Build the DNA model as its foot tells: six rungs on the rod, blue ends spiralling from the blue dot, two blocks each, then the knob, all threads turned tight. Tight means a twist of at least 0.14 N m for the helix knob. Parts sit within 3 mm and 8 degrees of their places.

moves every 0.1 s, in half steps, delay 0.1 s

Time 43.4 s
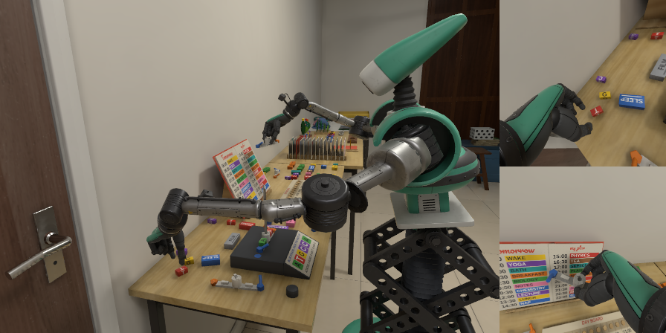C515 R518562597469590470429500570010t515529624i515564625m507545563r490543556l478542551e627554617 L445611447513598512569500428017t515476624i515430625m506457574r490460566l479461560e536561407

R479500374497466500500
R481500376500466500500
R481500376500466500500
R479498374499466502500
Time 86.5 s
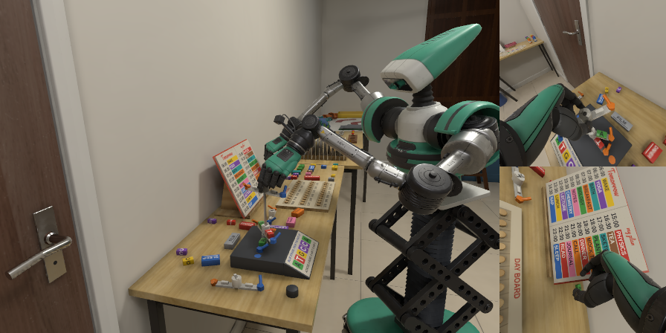C515 R524596628484594529412500452016t515525624i516569625m506543574r490540566l479539559e618498636 L508574477467590528565500576012t516473624i515436625m507456565r490458558l478459553e601565431

Re500500500 Lt500489497i502510497
hold
R500498500 Li501509498m500500499r500500499
hold
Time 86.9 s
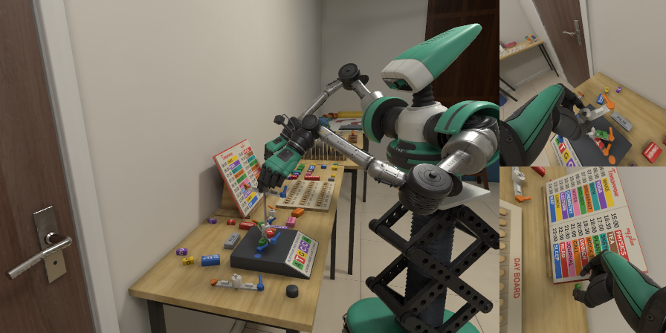C515 R524596628483594530412500452016t515525624i516569625m506543574r490540566l479539559e618497635 L508574477468590528565500576012t516473624i516437625m507455564r490457557l478458551e601565431

L501500498
L501514498500502500500
L501532498501504498500
L501548498501504498500
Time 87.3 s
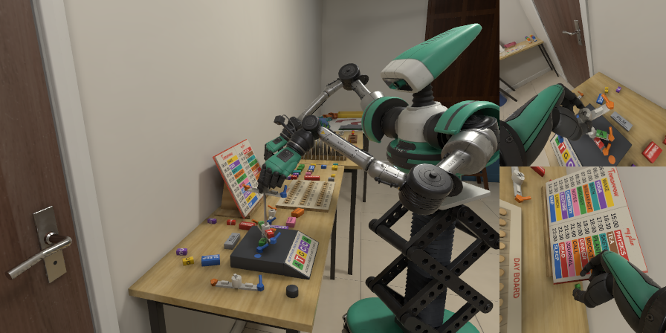C515 R524596628483594530412500452016t515525624i516569625m506543574r490540566l479539559e618497635 L508576477468590528565500576011t516472624i515436625m507455563r490457556l478458551e602565431

L500558497501504498500
L501564498500504497500
L501566498
L501560498500502500500
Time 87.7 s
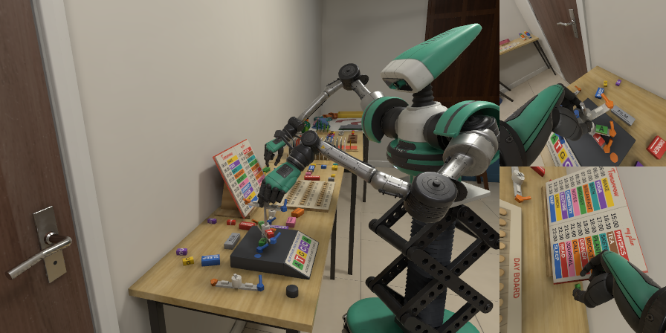C515 R524596628483594530412500452016t515525624i516569625m506543574r490540566l479539559e618497635 L508588477470591529568498574011t516472624i515437625m507455563r490457556l478458551e604571430

L501550498
L501538498e508510493
L501528498
L501514498
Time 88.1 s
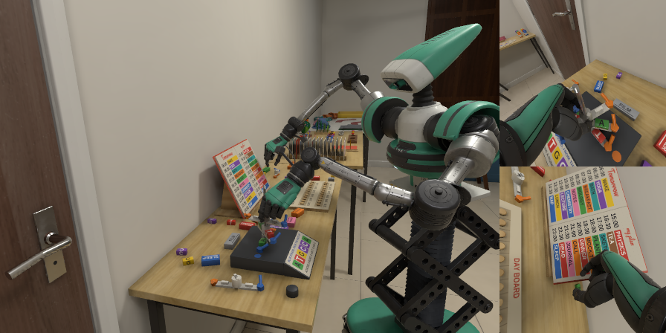C515 R524596628483594530412500452016t515525624i516569625m506543574r490540566l479539559e618497635 L508599477471591530568498573011t516472624i515437625m507455563r490457556l478458551e607575430

hold
Lt498489497i502510497
hold
Lt498491498i501509498
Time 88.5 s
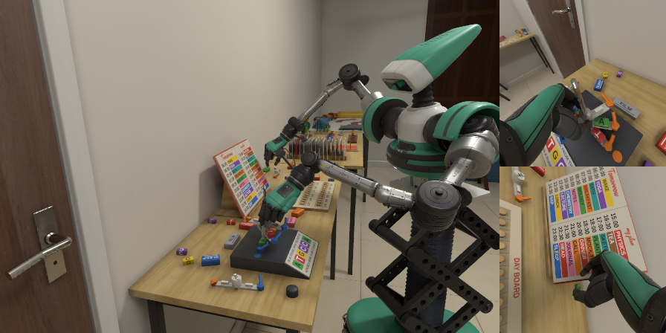C515 R524596628483594530412500452016t515525624i516569625m506543574r490540566l479539559e618498635 L508600477470591530568498573011t516472624i515437625m507455563r490457556l478458551e607575430

Lt500496499i500503499
L501498498t501500500i499500500
Lt501501500i500499500
Lt500502500i500498500
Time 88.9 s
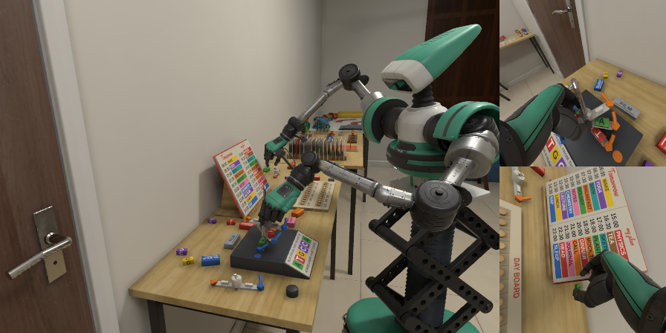C515 R524596628483594530412500452016t515525624i516569625m506543574r490540566l479539559e618498635 L508600477470591530568498573012t516473624i515436625m507455563r490457556l478458551e607575430

Lt500502500i500497500
Lt500504500i500495500m500500501
L507480495t499506500i500492500m500501505r500502503l500500503
L515456487m500502507r500502507l501502505
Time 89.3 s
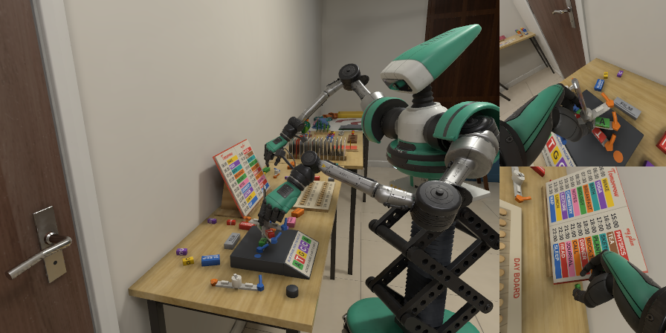C515 R524596628483594530412500452016t515525624i516569625m506543574r490540566l479539559e618498635 L509600477471591530568498573017t516476624i515433625m507455563r490457556l478458551e607575430

L541442487500504500500m500502508r500502506l500501503
L570444492500510500500m499500506r500500502l501502505
L588468521498520499500r500500502l501502503e541492458
L593496553498528499500m500499502r500500502l501501503e536500470
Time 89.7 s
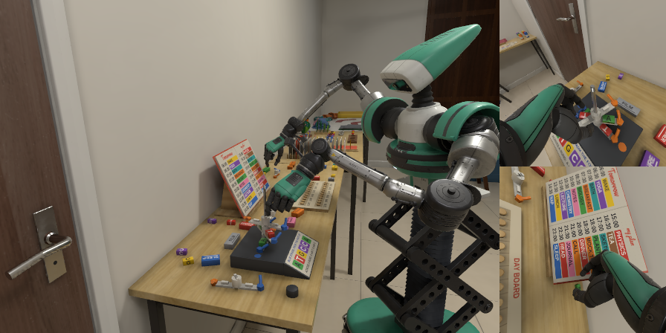C515 R524596628483594530412500452016t515525624i516569625m506543574r490540566l479539559e618498635 L517590475471591531571498571024t516480624i515426625m507457572r490460562l478460556e611573424

L584514581498532499500l500500502
L572524600498532499500m500500501r500500502
L559526610498532499500r500500502
L552528612498534499500
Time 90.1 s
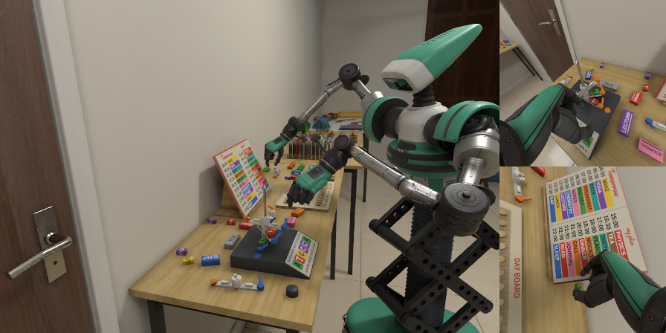C515 R524596628483594530412500452016t515525624i516569625m506543574r490540566l479539559e618497635 L536592491479591535584499554024t516481624i515426625m506456574r490460564l479461559e616575421

L549528612498534499500e475518539
L550526611498532499500e471516543
L550526611498532499500e472520549
L549526612500532500500e474520556
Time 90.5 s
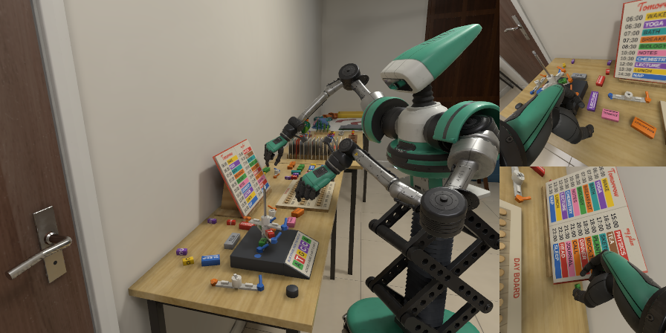C515 R524596628483594530412500452016t515525624i516569625m506543574r490540566l479539559e618497635 L547598515488592537595499531024t516481624i515426625m506456574r490460566l478461560e611580430

L549526612500532500500e474518559
L549526612500532500500e475516564
L550526611498530499500e477516568
L550526611499532502500e479514572
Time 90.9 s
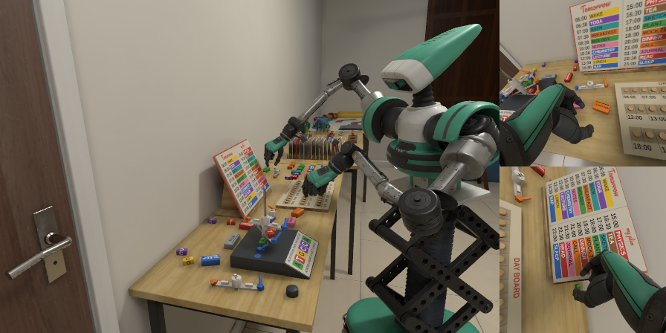C515 R524596628483594530412500452016t515525624i516569625m506543574r490540566l479539559e618497635 L559604540498593538600500507024t516481624i515426625m506456574r490460566l478461560e605584443

L549526610499530502500e483510570
L545524601500528500500e486508570
L537516582500524500500
L528514558500518500500
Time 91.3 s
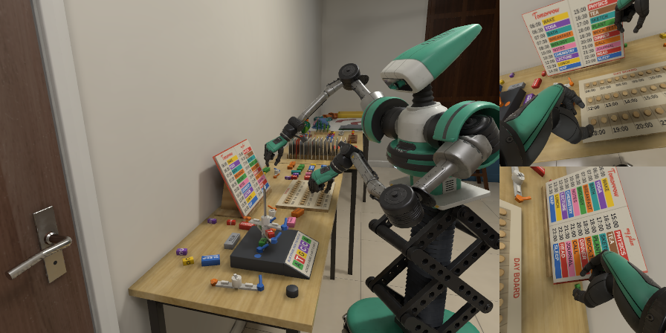C515 R524596628483594530412500452016t515525624i516569625m506543574r490540566l479539559e618497635 L569610563506593536599500485024t516481624i515426625m506456574r490460566l478461560e600586459

L515506532
hold
L500500500500500500500
hold
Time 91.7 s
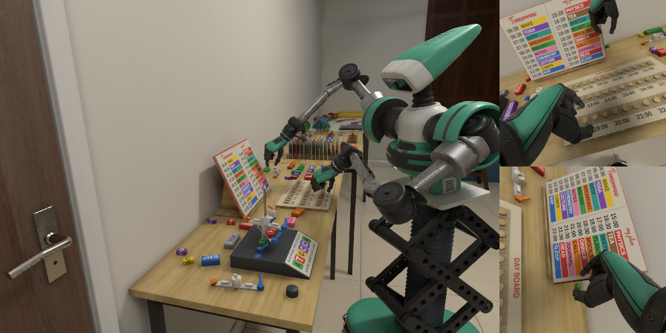C515 R524596628483594530412500452016t515525624i516569625m506543574r490540566l479539559e618497635 L573612572508593535597500477024t516481624i515426625m506456574r490460566l478461560e600587465

hold
B499498499
B497493496
B494486493
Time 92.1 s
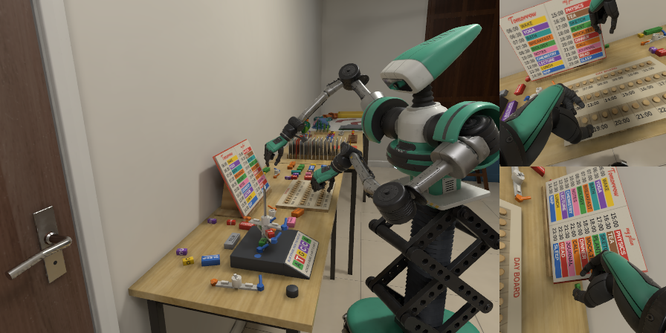C515 R525596628483594530412500453016t515525624i516569625m506543574r490540566l479539559e618497636 L573612572509593535597500476024t516481624i515426625m506456574r490460566l478461560e600587465

B492480490
B490475487
B487471483
L500500500 B485466481
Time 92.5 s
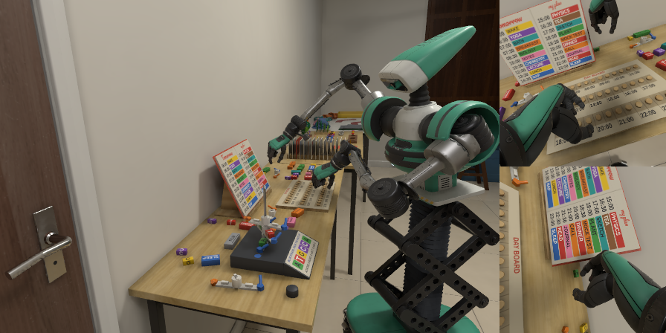C515 R530596643485594531410500456016t515525624i516569625m506543574r490540566l479539559e623497645 L577612585510593534596500473024t516481624i515426625m506456574r490460566l478461560e600587475

B484462480
B483460478
B481458476
B480456476
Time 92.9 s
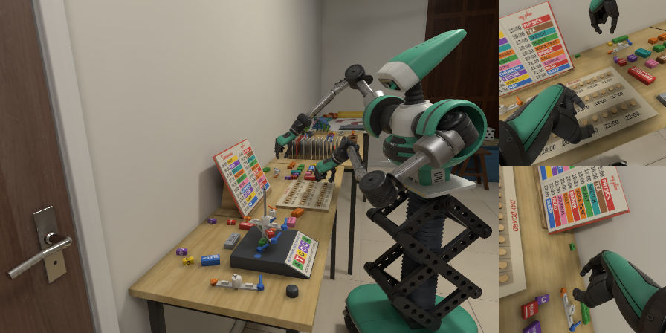C515 R542596669487594532408500462016t515525624i516569625m506543574r490540566l479539559e634497664 L585612608512593534594500467024t516481624i515426625m506456574r490460566l478461560e600587496

B481456476
B481457476
B481458477
B482459478
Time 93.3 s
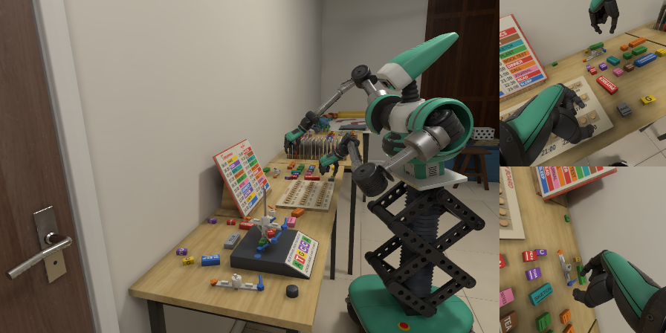C515 R558596698489594532405500469016t515525624i516569625m506543574r490540566l479539559e649497686 L596612634514593533592500460024t516481624i515426625m506456574r490460566l478461560e603587521

B484462479
B486466481
B488471484
B490476487
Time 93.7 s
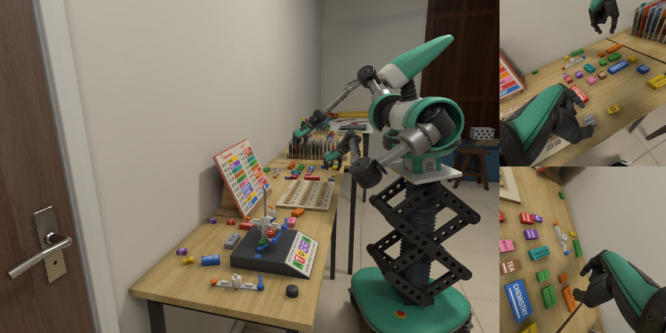C515 R572596722491594533403499474016t515525624i516569625m506543574r490540566l479539559e664497705 L607612655516594532589500455024t516481624i515426625m506456574r490460566l478461560e607587543

B492481490
B494486493
B496493496
hold
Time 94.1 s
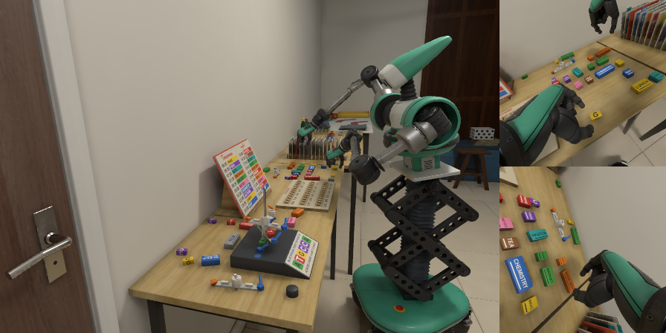C515 R580596732492594533403499477016t515525624i516569625m506543574r490540566l479539559e671497714 L612612665517593531588500452024t516481624i515426625m506456574r490460566l478461560e609587554

hold
hold
hold
hold
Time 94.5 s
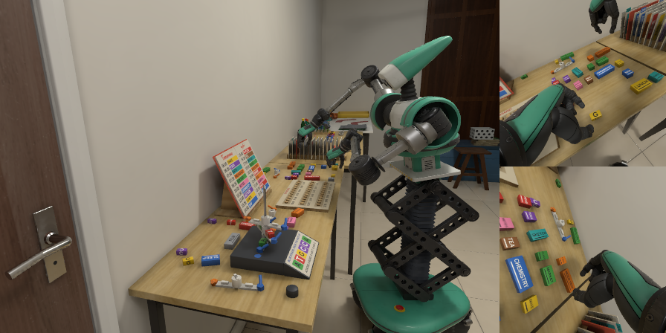C515 R580596731492594533403500477016t515525624i516569625m506543574r490540566l479539559e672497714 L612612664517593531588500452024t516481624i515426625m506456574r490460566l478461560e610587554

hold
hold
hold
L500516513t500496500i500505500
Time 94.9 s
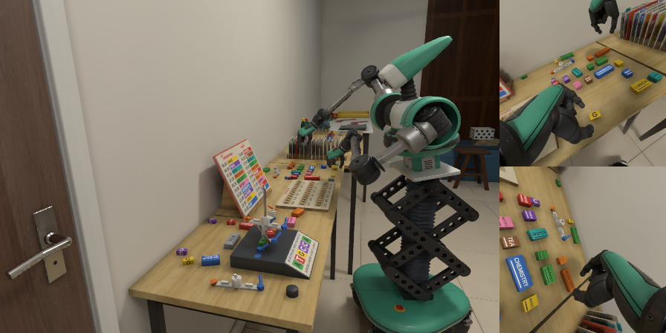C515 R580596732492594533403500477016t515525624i516569625m506543574r490540566l479539559e672497714 L612612664517593531588500452024t516481624i515426625m506456574r490460566l478461560e610587555

L499534527
L501544528t500496500
L500548523t500497500i500504499
L500544513t499500500i499501500
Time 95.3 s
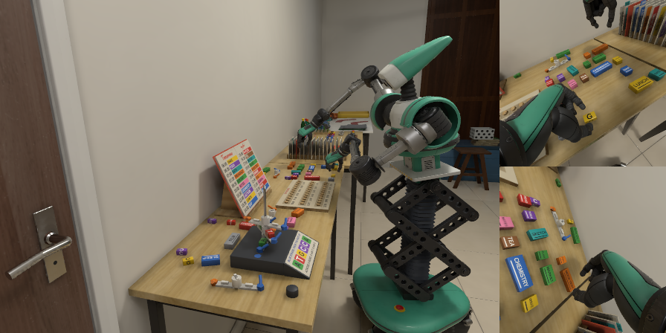C515 R580596732492594533403500477016t515525624i516569625m506543574r490540566l479539559e672497714 L612619669517593531588500452018t516477624i515430625m506456574r490460566l478461560e612588558

L500532503t500499500i500503500
L501518498t500495499i501506499m500500498r500500498l501500498
Lt500499500i500499500m500500501r500500501l501500500
Lm500500501r500500501
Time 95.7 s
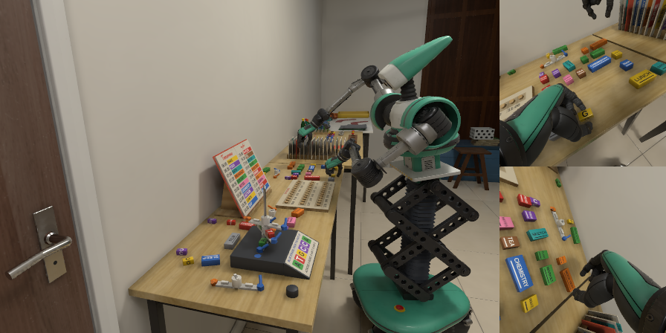C515 R580596731492594533403500477016t515525624i516569625m506543574r490540566l479539559e672497714 L612626670517593531588500452013t516474624i516435625m506456573r490460565l479461559e614591558

Lt499502501l500500501
hold
hold
L500498500
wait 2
L499500502t500494500i500505500
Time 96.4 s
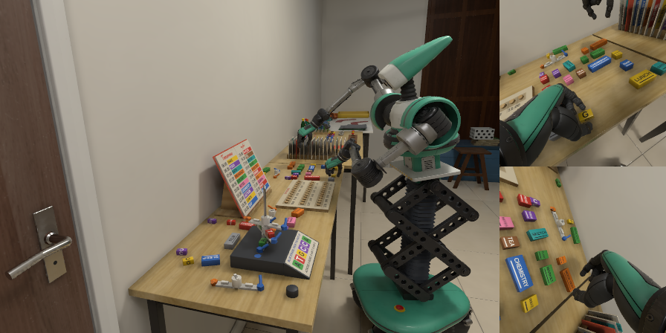C515 R580596732492594533403500477016t515525624i516569625m506543574r490540566l479539559e672497714 L612625670517593531588500452017t515475625i515431625m506456574r490460566l479461560e614591558

L499502502
Lt500494500i500505500
Lt500495500i500505500
Lt500495500i500505500
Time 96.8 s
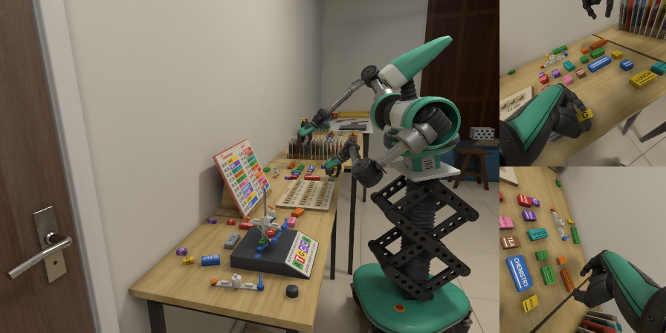C515 R580596732492594533403500477016t515525624i516569625m506543574r490540566l479539559e672497714 L612626671517593531588500452008t515469625i515436626m506456574r490460566l479461560e614591558

Lt500495500i500506500
Lt500497499i500504499
L501496498t501493497i501508497m500500498r500500498l500499498
L498474493t501488496i502512496m500500497r500500497l501500497e488488496
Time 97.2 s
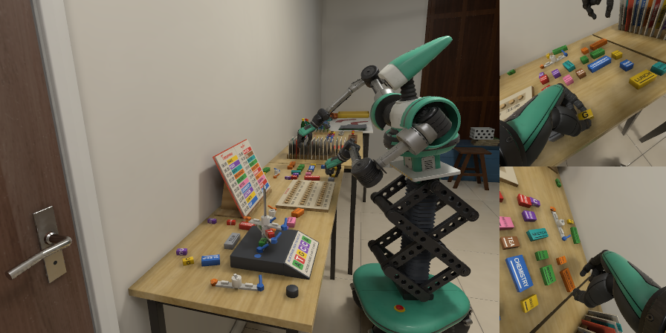C515 R580596732492594533403500477016t515525624i516569625m506543574r490540566l479539559e672497714 L612626671517593531588500452005t515468625i515438626m506456574r490460566l479461560e614591558

L489450481i502511496m500500497l501500497e481480488
L471446449500492500500t501487496m500500497r500500497l501500497e480484461
L456452417500484500500m500500497r500500497e482488432
L446462397500478500500m500500497l500500498e488490415
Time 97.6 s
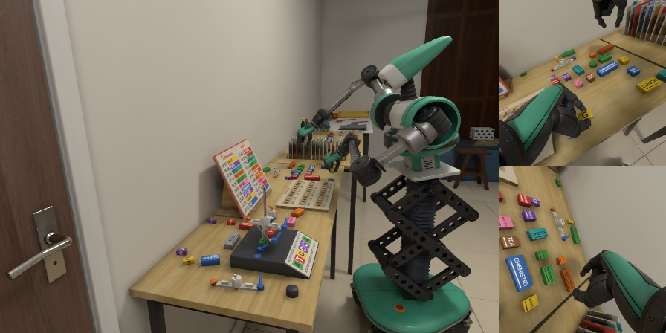C515 R580596732492594533403500477016t515525624i516569625m506543574r490540566l479539559e672497714 L608616663516593532590500456004t515467624i516439625m506456571r490460562l479461556e611588554

L441468390500476500500m500500497r500500497l500500498e494488407
L440474389500476500500e501486404
L440474389498478499500m500500497r500499497l500499498e507484404
L441474387498478499500e513480406
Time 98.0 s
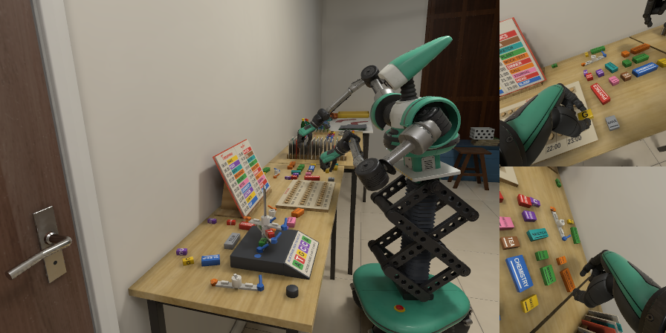C515 R580596731492594533403500477016t515525624i516569625m506543574r490540566l479539559e672497714 L595609639510593535596500472004t515467624i516439625m506456567r491460559l479461554e610585534

L441474387499476502500m500500497r499499498l500499498e519474408
L441474387499476502500e524470412
L440474389498476499500t502489497i502512497m500499498r499499499l500499499e528466415
L441474390498476499500e532464421
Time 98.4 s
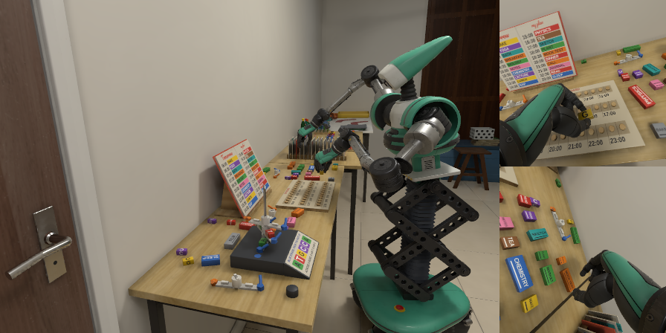C515 R580596731492594533403500477016t515525624i516569625m506543574r490540566l479539559e672497714 L582603615504593536599500490004t515467624i516439625m507456564r490459557l479459552e614580514

L441472390499478502500e535462426
L441474390499478502500i501512496m500500499r500499499e537462430
L441474390498476499500e538458438
L441472390498476499500
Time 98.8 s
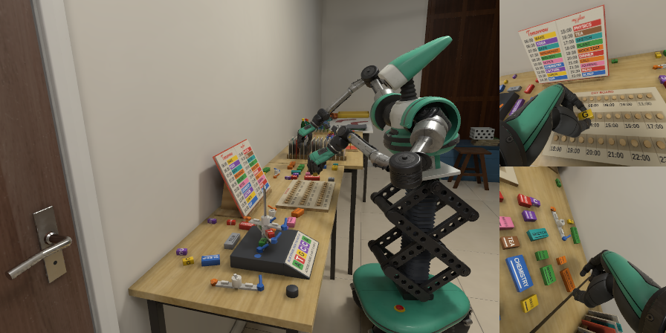C515 R580596731492594533403500477016t515525624i516569625m506543574r490540566l479539559e672497714 L569598591497593536600500507005t515467624i516439626m507455563r490458556l478459551e622572497

L443472392500478500500
L443474392500478500500
L441474390499476502500
L441474390497476500500
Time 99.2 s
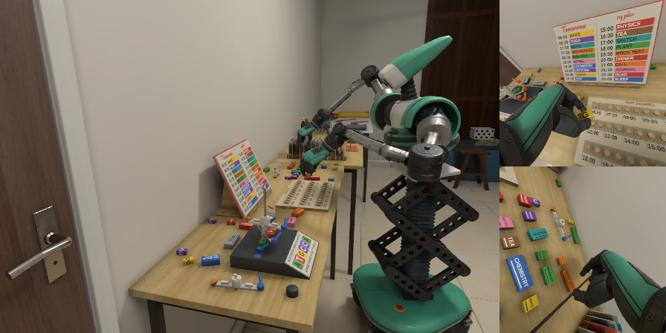C515 R580596731492594533403500477016t515525624i516569625m506543574r490540566l479539559e672497714 L555592567491593535597500525005t515467624i515439626m507455563r490458556l478459551e631563486

L441474390497476500500
L443472392500476500500e518472484
L443472392500476500500e513476487
L443474392499476502500e505482494
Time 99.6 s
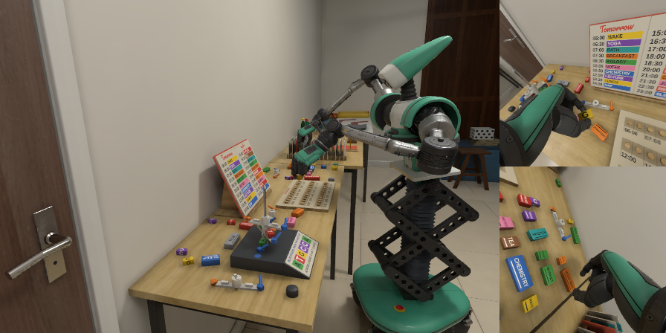C515 R580596731492594533403500477016t515525624i516569625m506543574r490540566l479539559e672497714 L542586543485593533591499542005t515467624i515439626m507455563r490458556l478459551e636557482

L444478390499476502500
L447484387500476500500
L451492385500476500500
L455502383499476502500
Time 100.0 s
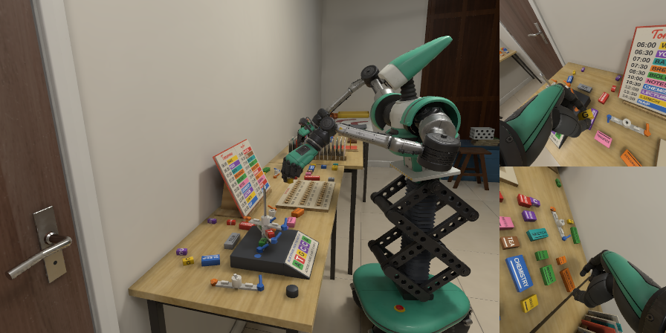C515 R580596732492594533403500477016t515525624i516569625m506543574r490540566l479539559e672497714 L530582518480593530582499557005t515467624i515439626m507455563r490458556l478459551e637554481

L459510381499476502500
L463518382500476500500
L466526384500476500500
L471534388497478500500
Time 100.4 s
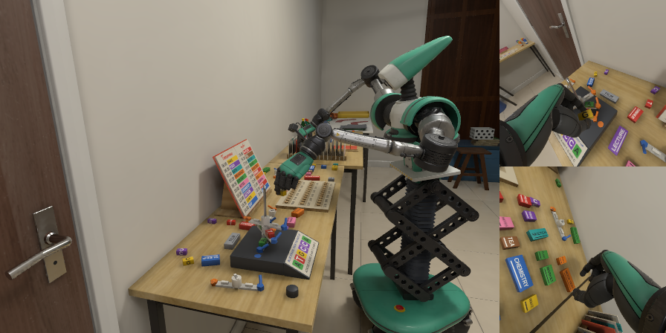C515 R580596731492594533403500477016t515525624i516569625m506543574r490540566l479539559e672497714 L521584492475593526571499571005t515467624i515439626m507455563r490458556l478459551e635555482

L474538401497480500500
L482542430499486502500e484506510
L490540461
L495524483
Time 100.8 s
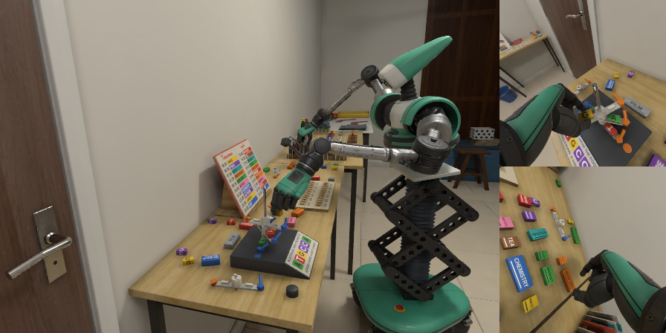C515 R580596731492594533403500477016t515525624i516569625m506543574r490540566l479539559e672497714 L516592473472593523562499579005t515467624i515439626m507455563r490458556l478459551e631557484

L500510497
hold
Lt500488496
hold
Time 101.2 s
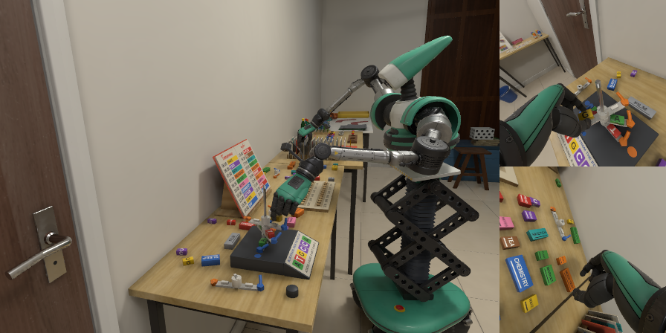C515 R580596731492594533403500477016t515525624i516569625m506543574r490540566l479539559e672497714 L516595472471593522561500579005t515467624i515439626m507455563r490458556l478459551e631558485

hold
L499500502498496499500
L496502505497492500500
L494504508497488500500
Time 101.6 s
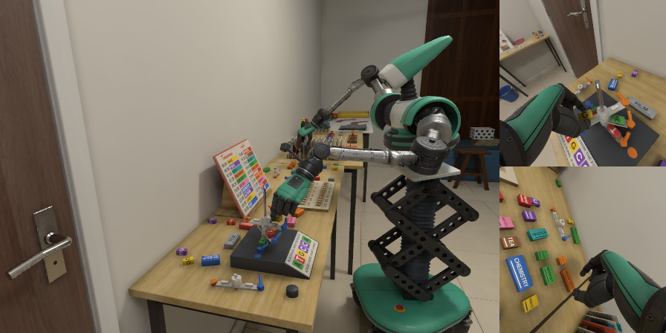C515 R580596731492594533403500477016t515525624i516569625m506543574r490540566l479539559e672497714 L515595472471593521560501580005t514467624i515439626m507455563r490458556l478459551e630558485

L495506509497488500500
L496508505499492502500
L499510502
L500508500
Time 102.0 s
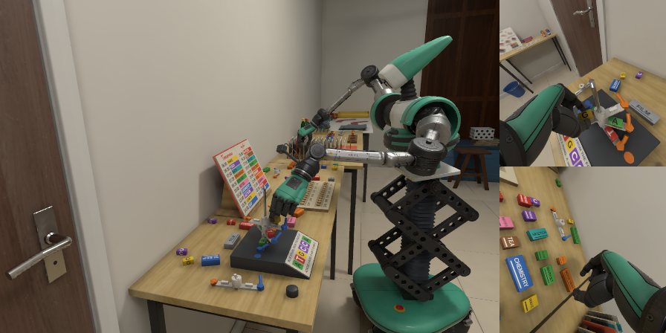C515 R580596732492594533403500477016t515525624i516569625m506543574r490540566l479539559e672497714 L514597473469594517554502584005t514467624i515439626m507455563r490458556l478459551e629559486

L502508501
L502508501
L500508500
L501508498
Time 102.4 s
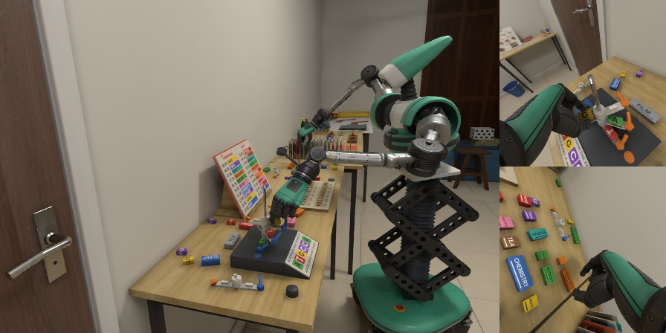C515 R580596731492594533403500477016t515525624i516569625m506543574r490540566l479539559e672497714 L514598473469593518554502584005t514467624i515439626m507455563r490458556l478459551e629559486

L500508500500502500500
L500506497500506500500
L500504497500508500500
L498504496500510500500
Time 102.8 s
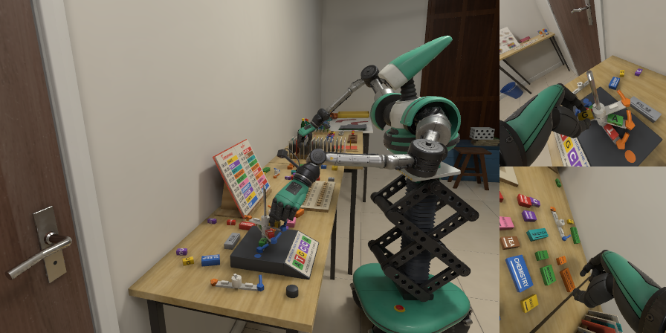C515 R580596731492594533403500477016t515525624i516569625m506543574r490540566l479539559e672497714 L514600473470593518557502582005t514467624i515439625m507455563r490458556l478459551e629560486

L498504496500510500500
L498504499
hold
Lt502488497
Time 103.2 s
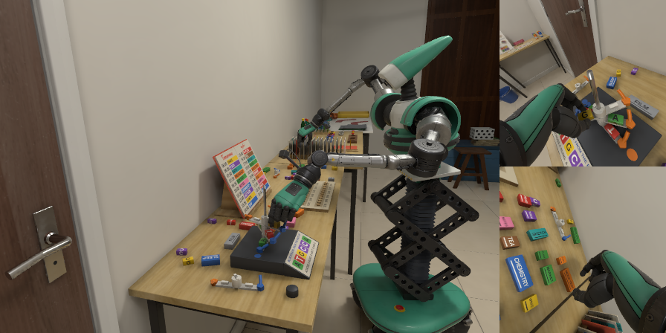C515 R580596732492594533403500477016t515525624i516569625m506543574r490540566l479539559e672497714 L514600472470593520561502579005t514467624i515439625m507455563r490458556l478459551e630560486

L500500500500498500500
hold
L500502500
hold
